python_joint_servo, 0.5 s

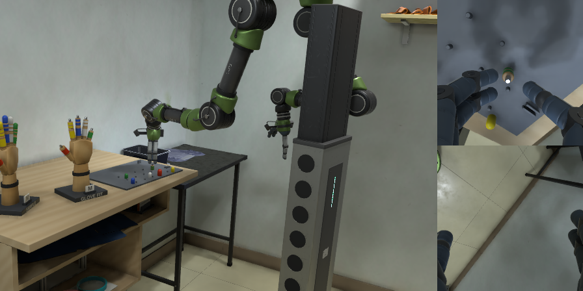R joints -1 -45 139 0 -107 36, 208 -270 134, 33 -37 -87, 76 -44 48, 126, tips 0 -75 146, 12 74 147, -12 74 147. L joints -3 13 78 31 -64 128, 591 141 57, 0 0 -100, 66 -75 0, 27, tips 0 23 145, 12 -22 147, -12 -21 147. Torso joints 827. Base. Camera -730 1457 552, 58 -79 -22, -79 -60 7
right.servo_j([-0.019, -0.782, 2.421, 0.004, -1.876, 0.625])
right.gripper.move(0.126)
right.move_thumb(0.000, -0.075, 0.146)
right.move_index(0.012, 0.074, 0.147)
right.move_middle(-0.012, 0.074, 0.147)
left.servo_j([-0.057, 0.229, 1.361, 0.534, -1.121, 2.226])
left.gripper.move(0.027)
left.move_thumb(0.000, 0.023, 0.145)
left.move_index(0.012, -0.022, 0.147)
left.move_middle(-0.012, -0.021, 0.147)
torso.move(0.827)
base.move(0.000, 0.000, 0.000)

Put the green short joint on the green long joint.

left.servo_j([-0.058, 0.241, 1.262, 0.558, -1.045, 2.175])
left.gripper.move(0.010)
left.move_thumb(0.000, 0.015, 0.145)
left.move_index(0.012, -0.010, 0.147)
left.move_middle(-0.012, -0.012, 0.147)
